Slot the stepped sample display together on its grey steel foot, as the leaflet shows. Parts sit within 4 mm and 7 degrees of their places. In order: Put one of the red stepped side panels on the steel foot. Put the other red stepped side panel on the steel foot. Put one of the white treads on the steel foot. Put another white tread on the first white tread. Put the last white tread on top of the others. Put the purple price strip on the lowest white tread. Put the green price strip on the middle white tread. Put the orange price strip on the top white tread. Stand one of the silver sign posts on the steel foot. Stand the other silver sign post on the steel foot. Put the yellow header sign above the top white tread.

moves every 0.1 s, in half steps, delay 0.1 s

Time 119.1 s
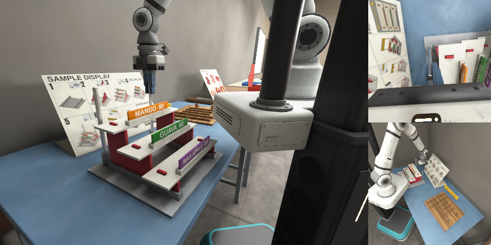C519 R466525406498600500585501448011e528397393

hold
hold
hold
hold
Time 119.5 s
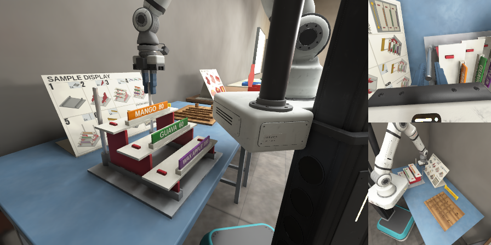C519 R466525406499600500585501448021e528397394

R500482500
R500460500
R503438500
R502428504500500500504
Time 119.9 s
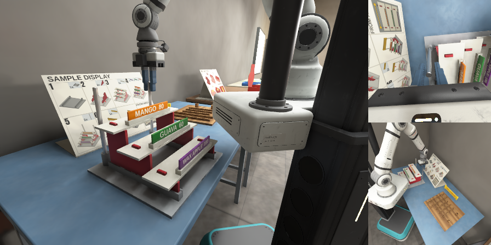C519 R466522406499600500585501448021e531396393

R497434528
R496452556
R492482589500498500500
R491506607
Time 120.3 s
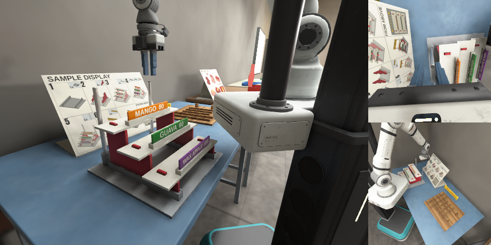C519 R466507412498600500585501448025e538392394

R490520616501498498500
R490526616501496498500
R490526616
R490526616500498500500
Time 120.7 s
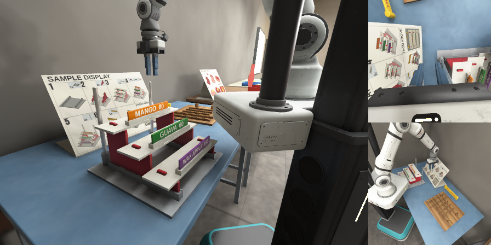C519 R464510436499600500586501450025e532397405

R491526615500498500500
R491528615502496501500
R491526615
R491528615
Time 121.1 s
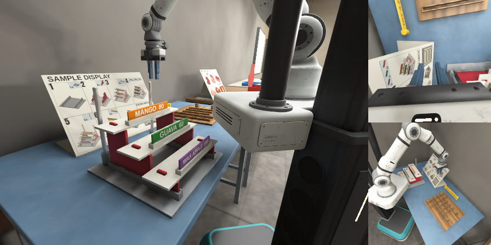C519 R462516461499600500587501451025e526406418

R489538613500498500500
R490546609501496498500
R491550607
R492552603502498501500
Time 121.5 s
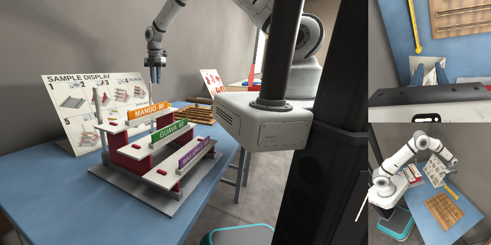C519 R459524485500600499588500453025e521419433

R494566587
R493582564502498501500
R495596534
R497602510
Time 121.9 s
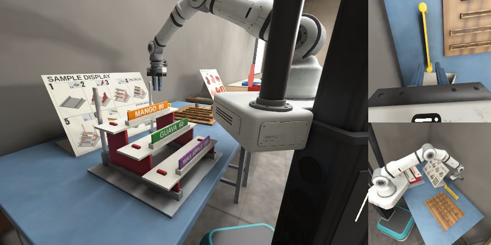C519 R458535503499600500589500454025e517437446

R500588500
R500564497
R500532497
R498510499
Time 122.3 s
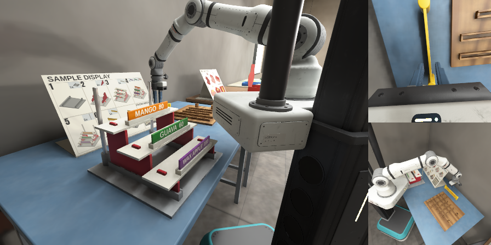C519 R457556506499600500589501455025e514449450

hold
hold
R500524500
R500548500500500500491
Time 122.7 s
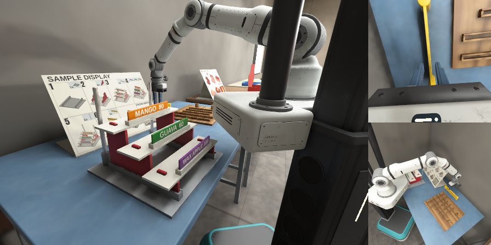C519 R457558506499600500589501455025e514450450

R500554500
R500542500
R501522498
R500508500
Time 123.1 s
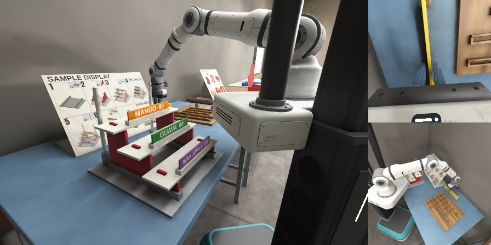C519 R457568506499600500589501455016e512457451

hold
R500500500500500500484
hold
hold
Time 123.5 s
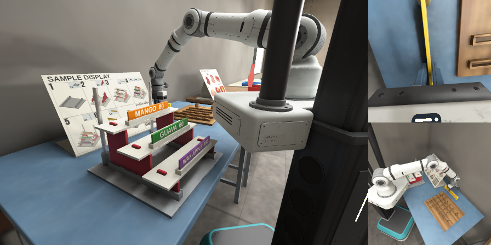C519 R457569506499600500589501455007e512458451

hold
R500496500
R500486500
R500472500
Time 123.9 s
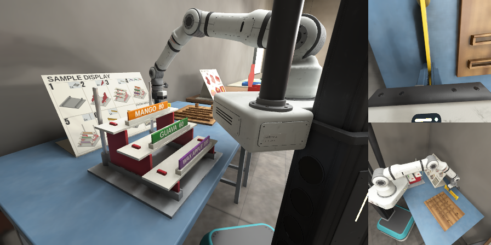C519 R457568506499600500589501455006e512458451

R501458498
R501452498
R501468498
R500488500
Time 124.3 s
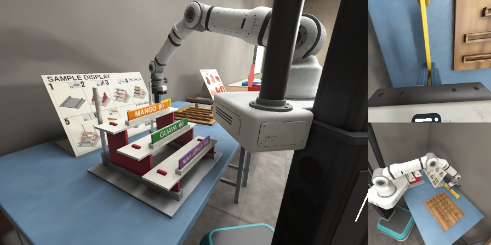C519 R457561505499600500589501455006e513452450

hold
hold
R501474498
R500446500
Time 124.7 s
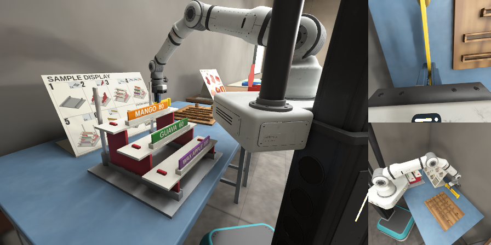C519 R457560506499600500589501455006e513451450

R500414500
R504398495
R516390482
R530392465500502500500
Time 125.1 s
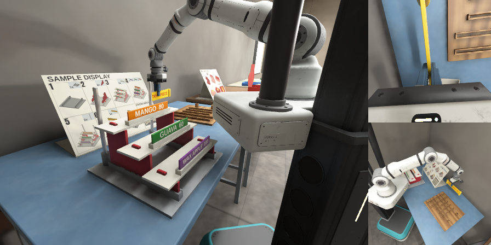C519 R457544505499600500589501455006e516441447

R538396451
R539404439
R537426423498502499500
R534448406
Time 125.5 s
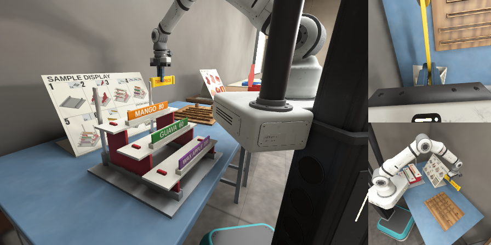C519 R466520494498600501589502454006e524420438

R525466392498502499500
R518476384
R507484381500502500500
R500484381500504500500
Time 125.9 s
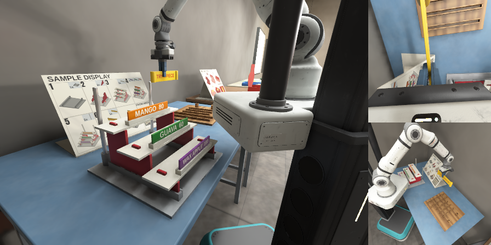C519 R471513471499600500588501452006e531405423

R493484381
R486482381498502499500
R480482381
R477484382
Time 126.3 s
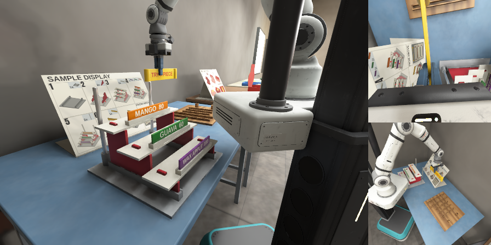C519 R470510448499600501587501450006e535397410

R473484384500502500500
R469482386
R466482386
R465484385
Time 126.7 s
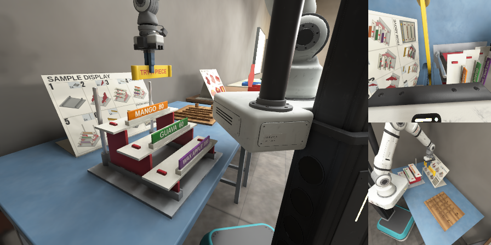C519 R464507423499600501586501449006e536394398

R464484387497502500500
R461486387
R460496392500502500500
R461506397
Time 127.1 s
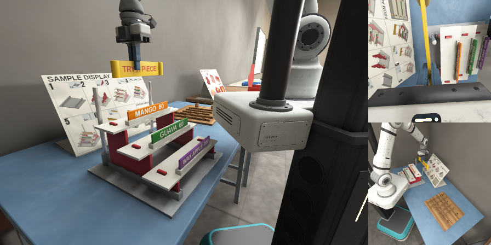C519 R456503396499600500586501448006e534393388

R467510416
R475506440
R488502469
R495500489
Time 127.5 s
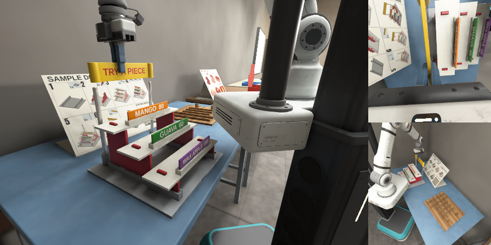C519 R450505379499600500585501448006e529396381

hold
hold
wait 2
R500506503
R499514502
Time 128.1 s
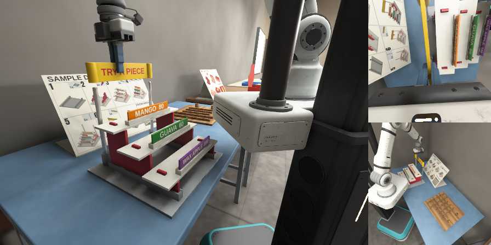C519 R450505379499600500586501448006e528396381

R500514500
R500512500
R500510500
R500514500
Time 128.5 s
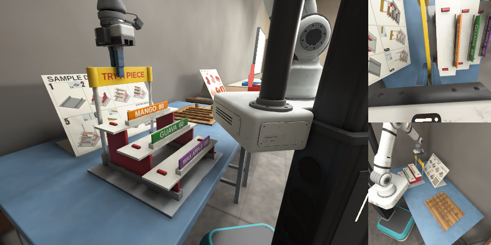C519 R449508379499600500586501448006e527397381

R500518500
R500524500
R500528500
R500528500
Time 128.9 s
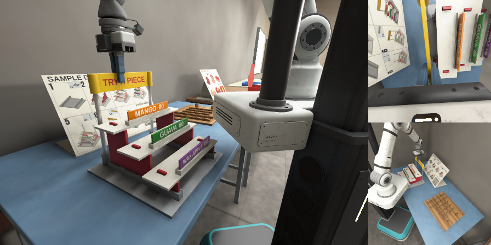C519 R449513379499600500586501448006e525399381

R500516500
hold
hold
R500502500500500500510
hold
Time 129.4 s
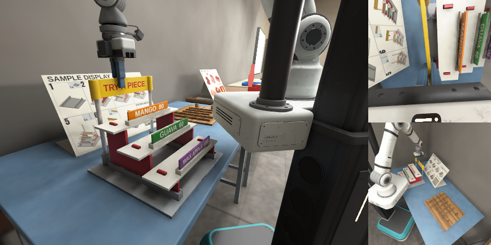C519 R449516379499600500586501448006e523400381

hold
hold
hold
R502498501
